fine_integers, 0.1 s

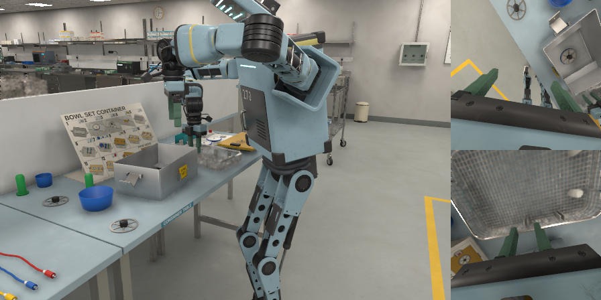R 288 -200 75, 1 0 -100, -60 80 0, 34. L 432 218 304, 0 0 -100, 0 -100 0, 110. Base. Camera 577 1258 510, -28 -92 -28, -96 29 1
28802,-20036,7504,-9971,29717,-7,3384,43226,21822,30370,31410,22,-2,11000,0,0,0

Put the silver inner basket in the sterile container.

28857,-20119,4004,-9957,29703,-14,3384,43241,21806,30389,31411,17,2,11000,-2,7,-1
